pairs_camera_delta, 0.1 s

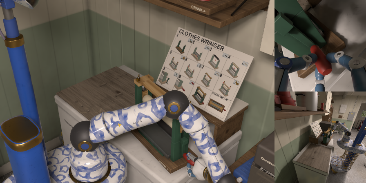R 223 286 1456, -31 -11 94, 59 76 29, 20, tips 0 -14 144, 16 12 146, -17 9 145. Base. Camera 1121, -1 -83 -56

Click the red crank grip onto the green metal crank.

position x=-5 y=+3 z=-4 rotation rx=-0.2 ry=+0.2 rz=-0.1 grip=-15 thumb thumb_x=+0 thumb_y=+17 thumb_z=-9 index index_x=-25 index_y=-17 index_z=-17 middle middle_x=+26 middle_y=-14 middle_z=-17 | base forward=+0 left=+0 turn_left=+0.0
